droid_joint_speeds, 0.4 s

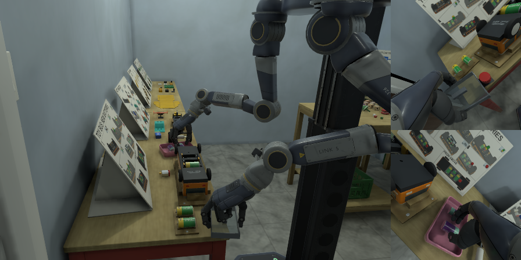R joints 63 -3 -21 90 31 -68 -63, 389 -343 42, 0 0 -100, 97 24 0, 27, tips 15 26 124, 24 67 125, 7 68 125, -10 42 56, -22 42 51. L joints -55 -44 35 107 14 -35 17, 324 242 47, 0 0 -100, -98 18 0, 68, tips 15 -6 124, 24 -89 125, 6 -89 126, -10 -43 56, -22 -42 51. Torso joints 720. Base. Camera 496 844 530, -13 -93 -34, -99 13 2

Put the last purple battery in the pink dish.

[-0.18, 0.06, -0.09, 0.62, -0.11, -0.58, 0.39, 0.48, 0.000, -0.025, 0.000, 0.000, 0.025, 0.000, 0.000, 0.025, 0.000, 0.000, -0.002, 0.016, -0.001, -0.002, 0.010, 0.00, 0.00, 0.00, 0.00, 0.00, 0.00, 0.00, 0.45, 0.000, 0.000, 0.000, 0.000, 0.000, 0.000, 0.000, 0.000, 0.000, 0.000, 0.000, 0.000, 0.000, 0.000, 0.000, 0.000, 0.000, 0.000, 0.000]
